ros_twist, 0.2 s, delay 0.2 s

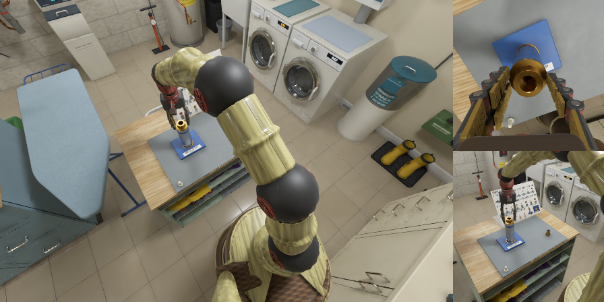R 638 296 1021, 0 0 -100, 6 -100 0, 54. Camera 44 183 1732, 48 -10 -87, -19 -98 0

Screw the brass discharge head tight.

twist: {linear: {x: 0.000, y: 0.000, z: 0.000}, angular: {x: 0.00, y: 0.00, z: 0.01}}
gripper: {position: 0.030}
